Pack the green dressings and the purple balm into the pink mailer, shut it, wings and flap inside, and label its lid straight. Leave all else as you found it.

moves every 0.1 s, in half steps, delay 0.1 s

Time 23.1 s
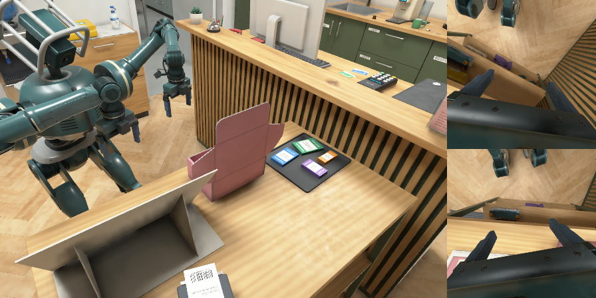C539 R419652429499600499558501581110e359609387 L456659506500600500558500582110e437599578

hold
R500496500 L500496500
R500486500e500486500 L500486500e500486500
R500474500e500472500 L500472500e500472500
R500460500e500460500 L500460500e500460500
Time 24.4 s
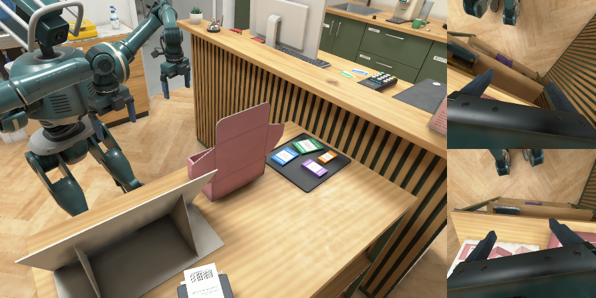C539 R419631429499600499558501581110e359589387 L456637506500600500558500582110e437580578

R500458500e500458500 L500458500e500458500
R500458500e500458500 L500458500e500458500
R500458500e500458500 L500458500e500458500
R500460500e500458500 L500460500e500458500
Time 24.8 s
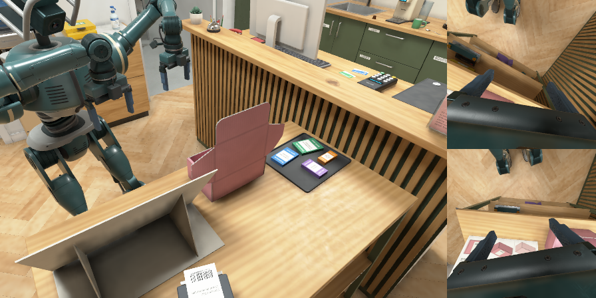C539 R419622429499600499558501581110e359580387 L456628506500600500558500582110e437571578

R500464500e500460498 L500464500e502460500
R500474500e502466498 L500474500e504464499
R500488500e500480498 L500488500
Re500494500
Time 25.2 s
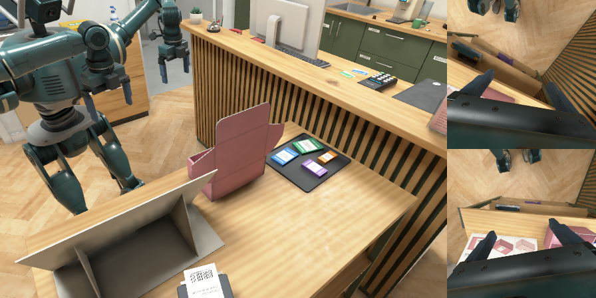C539 R419615429499600499558501581110e359572387 L456622506500600500558500582110e437562578

L500500500
hold
hold
hold
B501501499
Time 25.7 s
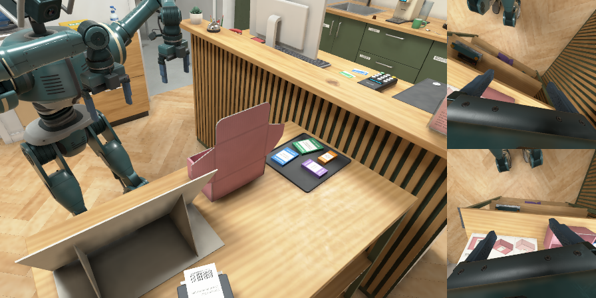C539 R419615429499600499558501581110e359571387 L456622506500600500558500582110e437562578

B502504498
B503508495
B505513493
B507517490
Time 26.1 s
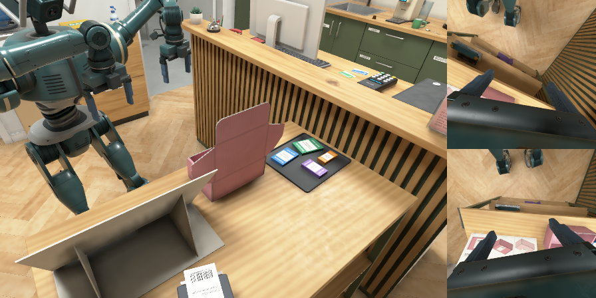C539 R420615430499600499559501581110e360571388 L458622506500600500559500581110e439562578

B509521488
B510524486
B511527485
B512529483
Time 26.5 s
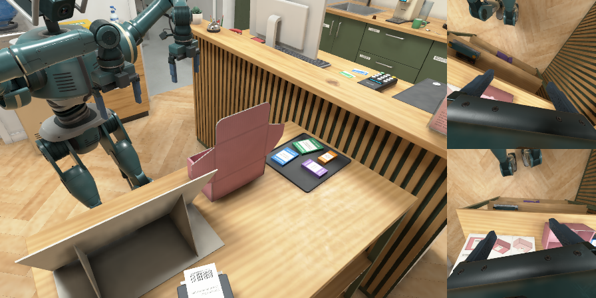C539 R426615432499600499562501578110e363571392 L466622507500600500561500579110e449562580

B514531481
B515534480
B516536479
B516538478
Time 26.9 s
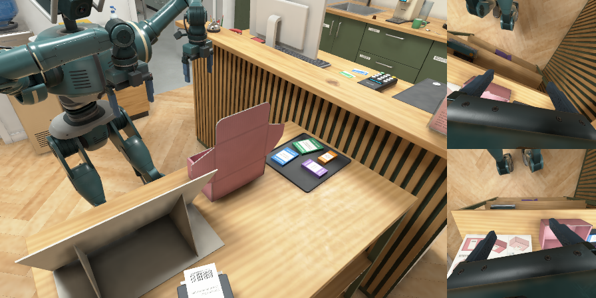C539 R435615435499600500566501575110e370571398 L479622508500600501566500575110e466562581

B516538478
B517539477
B517539477
B517540477
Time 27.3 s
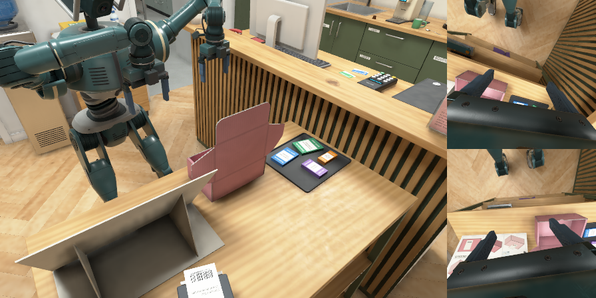C539 R446615438499600500571501570110e379571405 L495622508500600500571500571110e486562582

B516539478
B516537478
B516535479
B515534480
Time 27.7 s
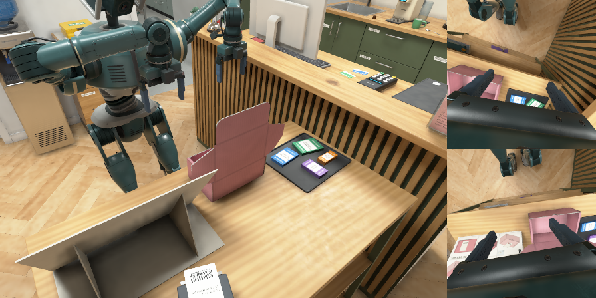C539 R457615440499600500576501565110e388571412 L511622507500600500575500566110e507562581

B513532482
B512529483
B511526485
B510523487
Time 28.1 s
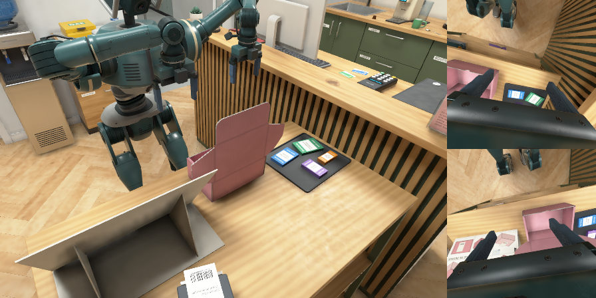C539 R466615442499600500579501561110e396571417 L523622505500600500579500562110e524562579

B508519489
B507516490
B505512493
B503508495
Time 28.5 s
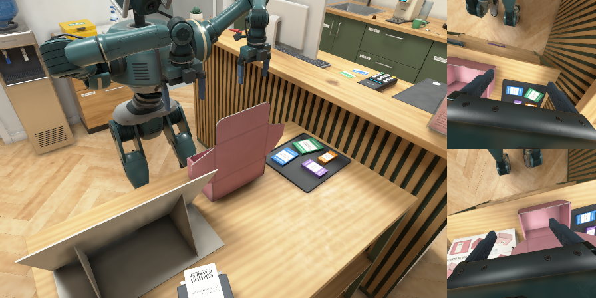C539 R472615442499600500581501559110e401571420 L531622503500600500581500559110e535562577

hold
R498498500
hold
hold
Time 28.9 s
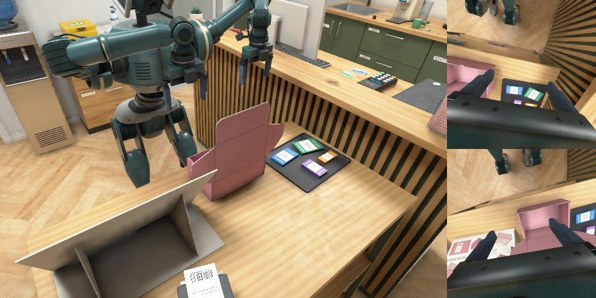C539 R472615442499600500581501558110e402571421 L532622503500600500581500559110e537562577

hold
R502506473506524499460 L501500496480500501500
R504512447512550498460 L501498492460500502500
R506516434516560498460 L500498490450500504500
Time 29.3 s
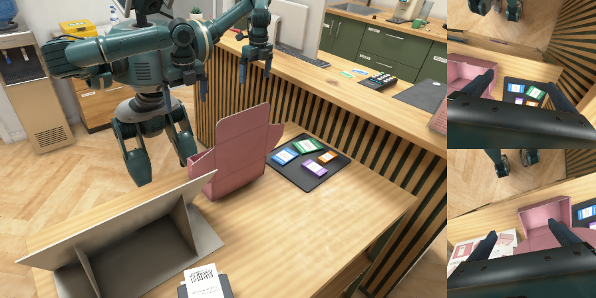C539 R473616438500600502587499549102e401572421 L532622502500600491581506559110e537564580

R508516434516560498460 L500496490448500504500
R508516432514560496460 L500496490448500504500
R508514434514560496460 L506500487454496505485
R508514434514560498460e489512494 L531522479479478507500
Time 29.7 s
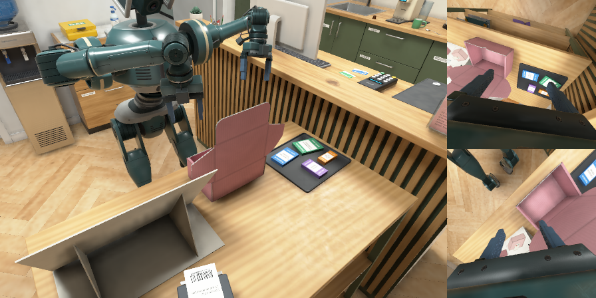C539 R474619424505599512600494506066e398576418 L532621500497589455580529552110e540589595

R508516432516560498500e491510495 L559546473505460509500
R508516430516560496500 L572558469520452511500
R510514432514560496500 L574558469520450511500
R510514434514560498500 L574558469520450511500
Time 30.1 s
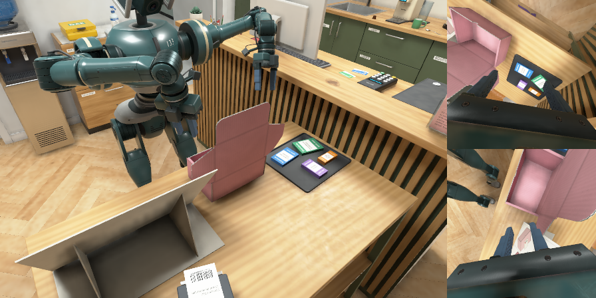C539 R476622410514597519592494462031e396579416 L543630494503590457561532572095e541589594

R510514432514560498500 L574560469518450513500
R510516430514560498500 L574560467518450513500
R508514436514556496500 L572558469518450513500
R504508461508534497500 L570558469520450511500
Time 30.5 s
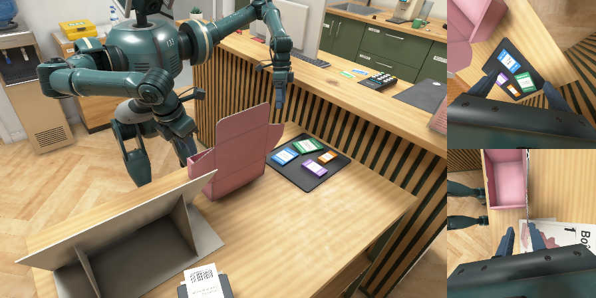C539 R478625396525595521567499426031e397583415 L559642488507596472528525593095e543573577

R502502484 L568558467520450511500
R502500498500502500500 L568558465518450513500
L568558467518450513500
R500500502 L568558467518450511500
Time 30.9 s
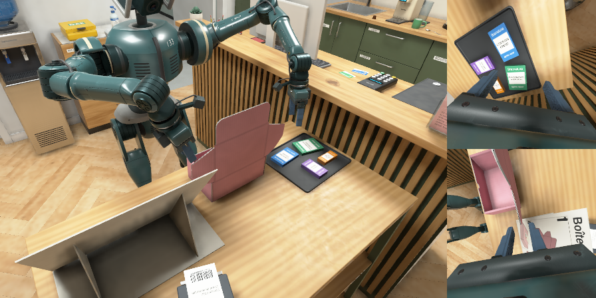C539 R479626392528594520559500419031e397584415 L574655482505599489490511599095e546571555

L560556469518454511500
L537536478511470508500
L513514490
hold
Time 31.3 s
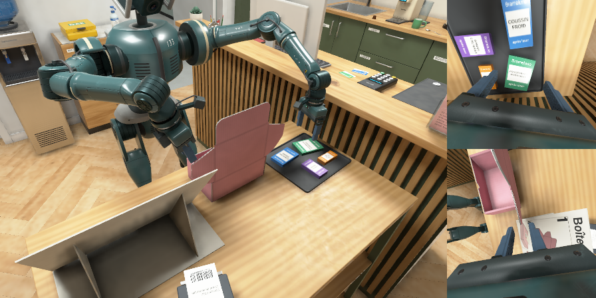C539 R479626392528594520559500419031e397584415 L585664477499600501463499593095e546581535

hold
hold
hold
L483484521489500492500
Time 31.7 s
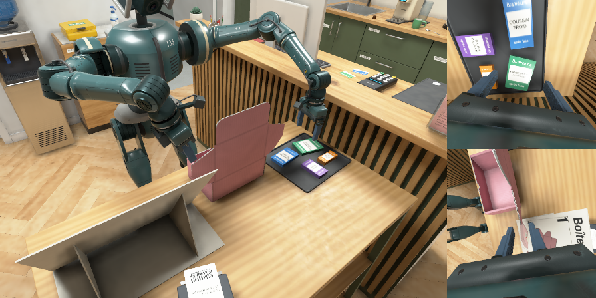C539 R479626393528594520559500419031e397584415 L585663477500600500464500593095e546581535

L466468540479500483500
L453458550473500480500e495444626
L453460548473500480500
L453462548473500480500
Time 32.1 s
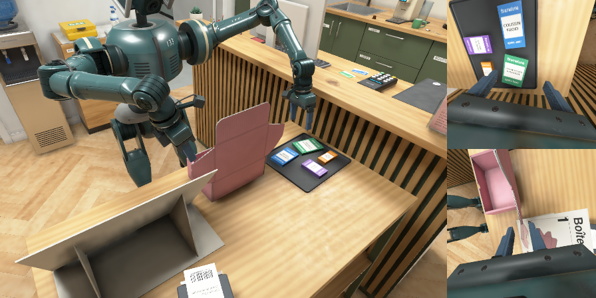C539 R479626393528594520559500419031e397584415 L577657485511598485465518592095e546572552

L451462548475500482500
L451462550475500482500
L456464545477500483500
L472478527486500490500
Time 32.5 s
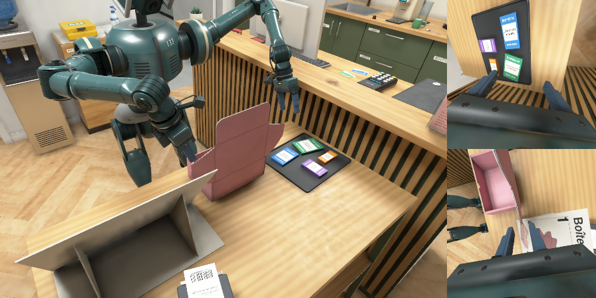C539 R479626393528594520559500419031e397584415 L567649494525591466469541586095e541567577

L489492510
L500502502
hold
L500500502500500500500
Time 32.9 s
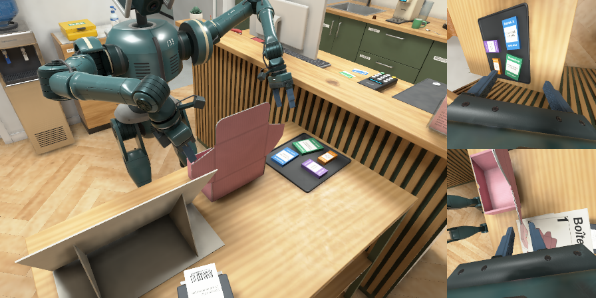C539 R479626393528594520559500419031e397584415 L564648496527588462470545584095e538569585

L502498502
L505498505500498500500
L508498511500496500500
L513496516500494498500
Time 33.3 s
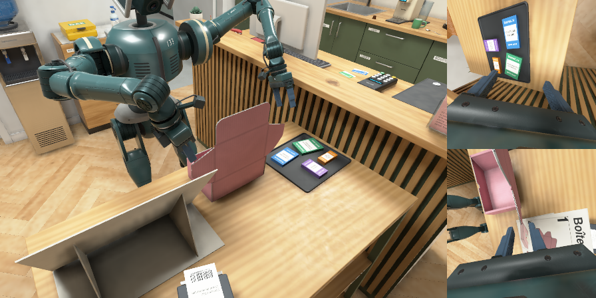C539 R479626393528594520559500419031e397584415 L565647497528588462469545584095e538569585

L515494522500492498500e495512523
L516494526500490500500e496522529
L516494528498490500500e493520531
L519496532498490500500e492522529
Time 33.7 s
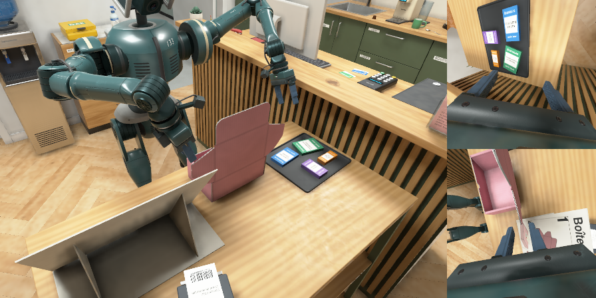C539 R479626393528594520559500419031e397584415 L568646502530588463465546581095e537571590

L517498532498488502500e493528533
L515502530498488502500e495534531
L510504529499490504500e495538531
L506506523499492504500e498542527
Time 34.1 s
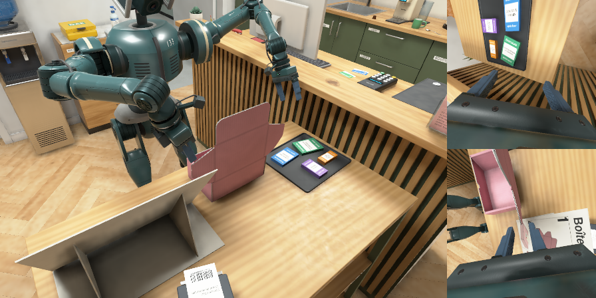C539 R479626393528594520559500419031e397584415 L571646508532588464458547578095e535577597

L502508516497492505500e499544522
L498512510497494507500e502546516
L495512505499496506500e506552511
L491512495499498506500e509550505
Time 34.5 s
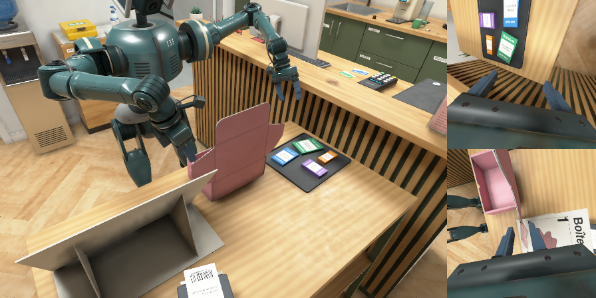C539 R479626393528594520559500419031e397584415 L571648511530588464453546575095e535586602

L486512488499502506500e512550496
L485510482501504506500e513544494
L485506478501506504500e516540487
L482504474502506502500e517536481
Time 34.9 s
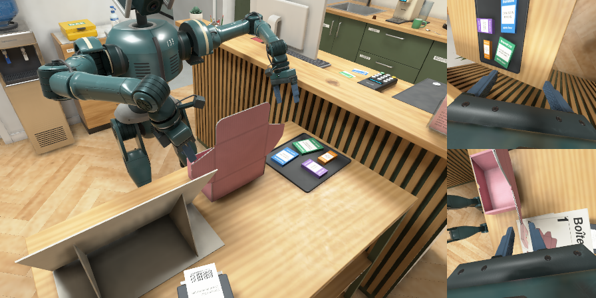C539 R479626393528594520559500419031e397584415 L568650508525589463452545576095e537596602

L481500470502508502500e521532477
L481498470504510499500
L483494470504510499500
L484492472504510497500e518518473
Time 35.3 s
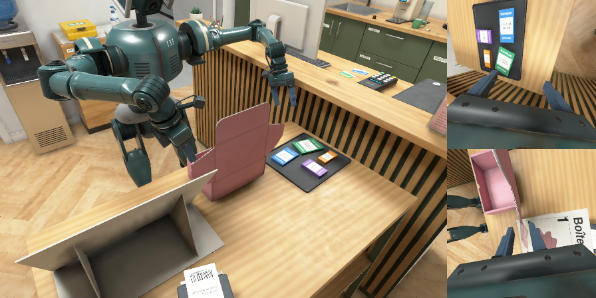C539 R479626393528594520559500419031e397584415 L564649502523590463457543580095e541603597

Re500496500 L486490474503510495500e514504474
L488490477503508495500e515498478
L488488477503508495500e515500478
L491490483503506495500e511500480
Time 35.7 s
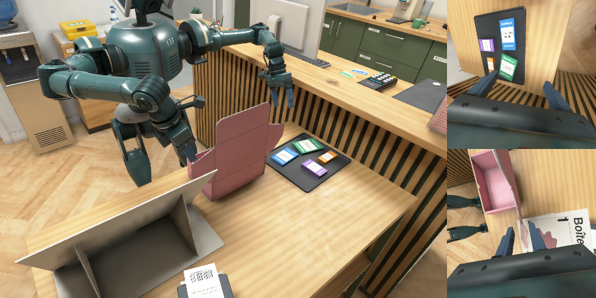C539 R479626393528594520559500419031e397584415 L561647496523590464464542583095e544605592

L494490487503506495500e510500484
L495492491504504497500e508500487
L497494492502502498500e507498493
hold
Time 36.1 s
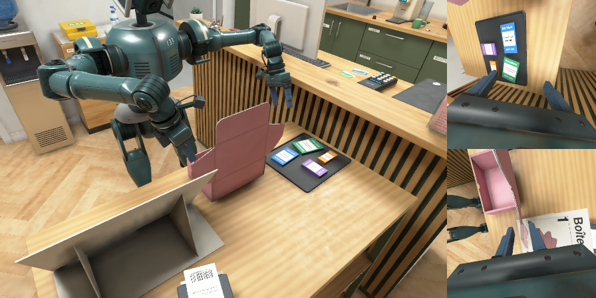C539 R479626393528594520559500419031e397584415 L560645494525591466468541586095e546605588

hold
hold
hold
L531524479514500510500
L562548456527500520500
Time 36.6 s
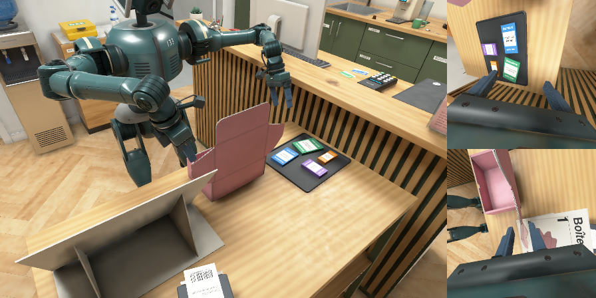C539 R479626393528594520559500419031e397584415 L560645493525590466469541586095e546605587

L574562444532500525500
L573558446532500523500
L564550454528500522500
L558546457525500520500
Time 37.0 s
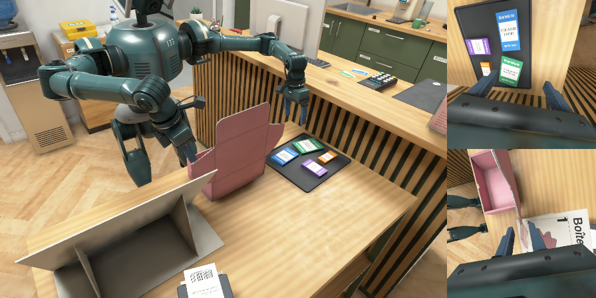C539 R479626393528594520559500419031e397584415 L574656483510598486464517592095e552610565

L546536467520500515500
L524518482
hold
hold
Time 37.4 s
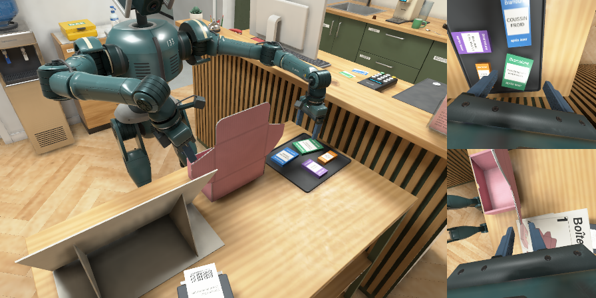C539 R479626392528594520559500419031e397584415 L583663476499600501463499593095e552612545

hold
L520536497
L536570497500502500500
L530582497502504500500
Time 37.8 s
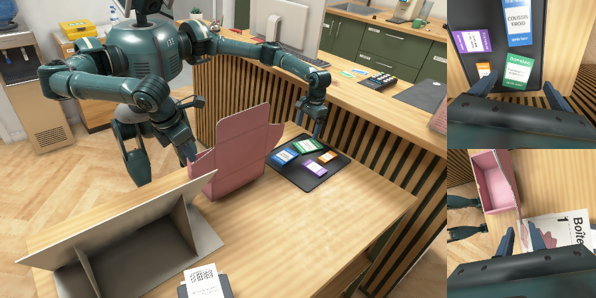C539 R479626393528594520559500419031e397584415 L585665476500600500463500593095e552612544

L516570500
L506554499
L502538502
L500522500
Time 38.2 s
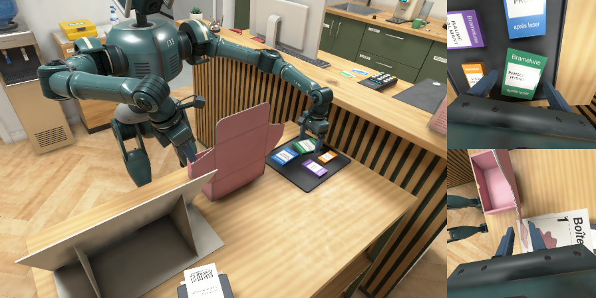C539 R479626393528594520559500419031e397584415 L589680476500600501465499594095e550618539

hold
hold
L500498500500500500472
hold
